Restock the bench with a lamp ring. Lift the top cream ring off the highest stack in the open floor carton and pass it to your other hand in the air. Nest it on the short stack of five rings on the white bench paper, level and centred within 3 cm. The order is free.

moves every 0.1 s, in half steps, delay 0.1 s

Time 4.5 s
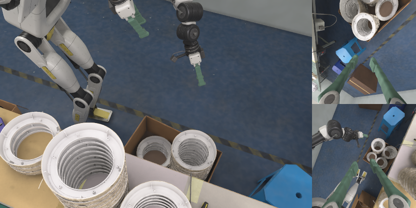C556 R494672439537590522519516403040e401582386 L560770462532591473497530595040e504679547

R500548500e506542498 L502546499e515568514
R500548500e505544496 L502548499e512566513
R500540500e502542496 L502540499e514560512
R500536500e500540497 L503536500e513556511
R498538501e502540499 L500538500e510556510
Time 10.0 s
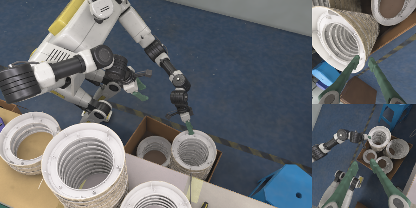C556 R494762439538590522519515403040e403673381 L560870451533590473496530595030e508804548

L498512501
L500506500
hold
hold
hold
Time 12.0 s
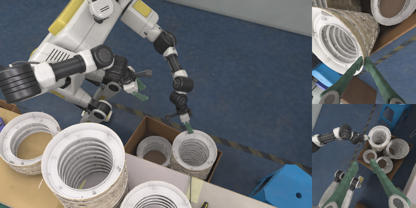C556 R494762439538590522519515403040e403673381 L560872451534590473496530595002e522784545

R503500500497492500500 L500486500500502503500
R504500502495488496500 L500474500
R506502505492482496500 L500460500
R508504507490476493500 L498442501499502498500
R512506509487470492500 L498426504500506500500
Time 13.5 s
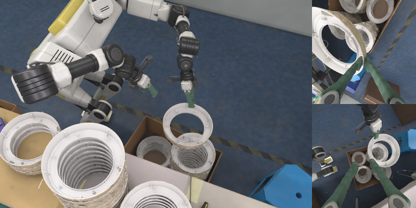C556 R502766445537590522582479447040e417674381 L555810459519590462536530589002e539744560

R510504507487470492500e516496508 L484398512498532501500e505388531
R509504506488474494500e513498508 L485400511498530501500e496396528
R506504505492480496500e511502502 L486410508498528501500e491414519
R505504504495486496500e509508496 L488424504498524501500e491440512
L491442502498516501500
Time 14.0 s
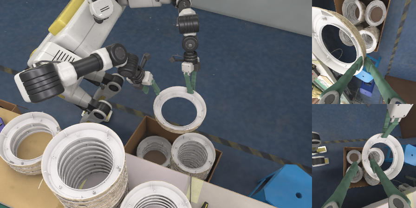C556 R504767447537590522590470468040e420674382 L551785461508590458558530576002e538719566

R500500500500498500500 L494462502500510500500
L496478501500506500500
R500500500500500500500
hold
L500500500498500501500
R500500500500500500490
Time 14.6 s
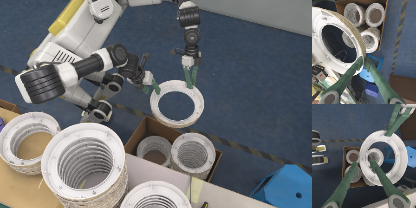C556 R504767447537590522590470469040e420674382 L550780462506591458562530573002e537716566

R498506501
R498514501
R499526498502500499500
R499536498
R499538498503500500500
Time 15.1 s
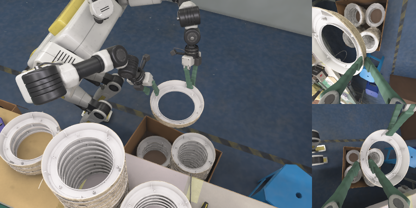C556 R504771447538590522590470469030e422676381 L550780462506590458562530573002e537716566

R498534501
R498528501
R500522500500500500470
R500512500
R500506500
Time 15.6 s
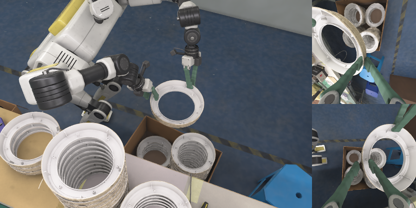C556 R504779447537590523590471469030e426679379 L550780462506591458562530573002e537716566

hold
L500500500498500501500
L500500500
hold
hold
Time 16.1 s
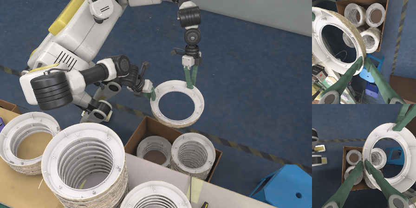C556 R503780447537590523590470469003e426679379 L550780462505590458562530573002e537716566

L500498500500500500524
hold
hold
L500498500
L500490503
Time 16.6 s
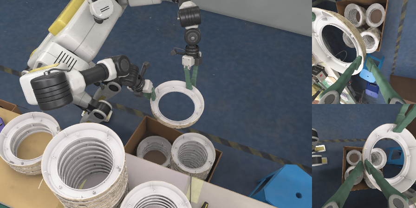C556 R504780447537590523590471469002e426679379 L550779462505591458562530573030e537716566

L500478503e495470506
L500460510e489456513
R500498500 L501446522500500500540e489456518
R502490493499504498500 L502452550500500500540
R507476485499510498500e485498496 L505462574500500500540
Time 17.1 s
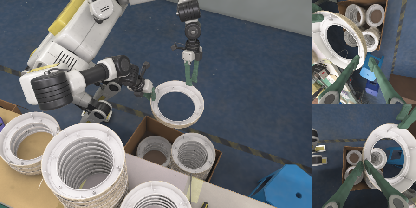C556 R504779446537590523590471469002e426678379 L550770465506590458562530573035e536707571

R511460475499514498500e473496497 L503476582500500500540
R516444464500518500500 L504484569500502500540
R520430450500522500500 L501492549501502502540
R525424439499528498500 L501496532501500502540
R528424430499532498500 L501498514500500500527
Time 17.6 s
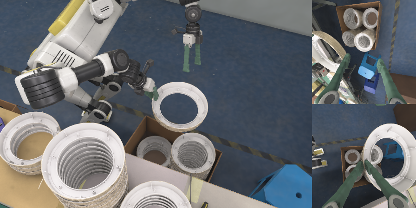C556 R508765437540590517584471454002e417675380 L551765483505590457562530572105e537707587

R528424427497532500500
R532430425497532500500 L500500500
R532436422497534500500
R532444415497536500500e502486513
R531450410496538498500e516500501 L500500500
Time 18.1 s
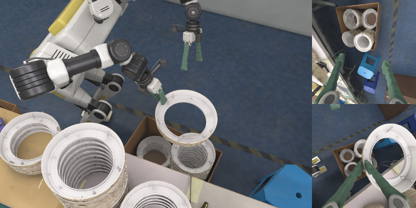C556 R516746416543590503566472430002e413670384 L551765484506590457562530572124e537707588

R530462409496538498500e520502500
R528470407497538500500
R526480404497538500500
R522488402496538498500
R520496399496536498500
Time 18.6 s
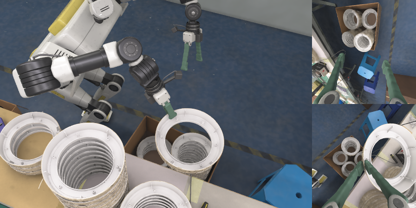C556 R523738390541591488537472412002e419670386 L551765484506590457562530572124e537707588

R516500397497536500500
R509502397497538500500
R503502396497538500500
R497502395496538498500e528512497
R490502396494538499500
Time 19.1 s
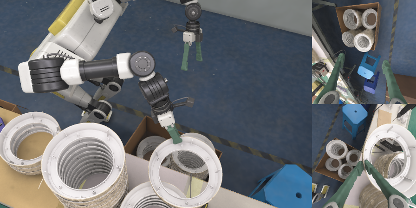C556 R526737362534591475504472404002e427671387 L551765484506590457562530572124e537707588

R483504399496536501500
R474504405497536500500
R471504417497532500500
R473502433497526500500
R478502454496518501500
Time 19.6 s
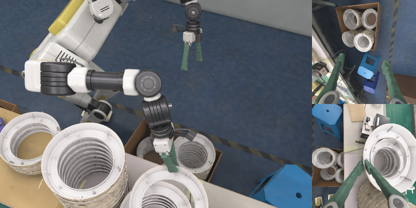C556 R520739337524590465473471408002e432674386 L551765484506590457562530572124e537707588

R484500472497512502500
R493498488498506501500
R498498497
hold
hold
